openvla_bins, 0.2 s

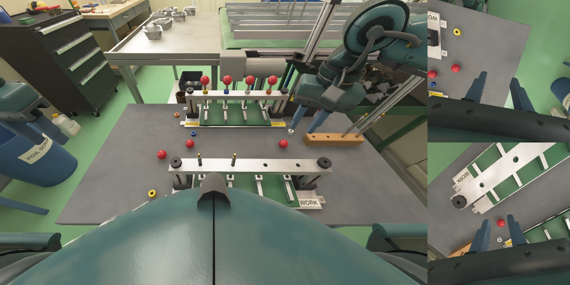R 234 -43 376, -1 63 78, -93 -28 22, 32. L -371 -9 320, 0 62 78, -100 0 0, 45. Base. Head 0 52. Camera 477, 0 -62 -78

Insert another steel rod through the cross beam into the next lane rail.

168 117 139 129 131 131 74 128 128 128 128 128 128 104 128 128 128 128 128
